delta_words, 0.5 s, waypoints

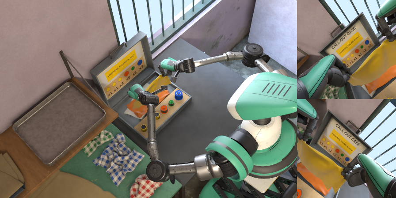R -64 1514 1156, -22 96 15, -77 -27 58, 0, tips 13 42 121, 23 42 123, 6 55 122, -10 43 56, -22 42 51. L -203 1514 1023, -17 96 22, 56 28 -78, 0, tips 14 -41 122, 24 -46 124, 5 -53 122, -10 -43 56, -22 -41 51. Base. Camera 1751, -8 83 55, 100 10 0

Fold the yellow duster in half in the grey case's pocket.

R left 32 up 1 away 32 tipaway 0t506522489i495490495m499491496r500500500l500500500 L left 32 up 1 away 32 tipaway 1t505474487i493513493m501509495r500500500l500500500
